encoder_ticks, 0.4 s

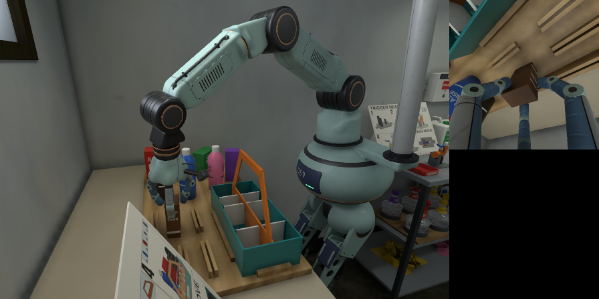R joints -18 51 68 -13 60 2, 588 153 110, -2 -18 -98, 92 39 -8, 51, tips 0 -33 147, 29 17 146, -29 17 147. Torso joints 303. Base. Camera 616 726 455, -27 -90 -33, -96 29 0
1842,2630,2827,1900,2726,2070,51,0,-33,147,29,17,146,-29,17,147,303,0,0,2048

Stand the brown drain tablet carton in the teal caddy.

1842,2630,2827,1900,2726,2070,36,0,-29,146,25,15,146,-24,14,146,303,0,0,2048
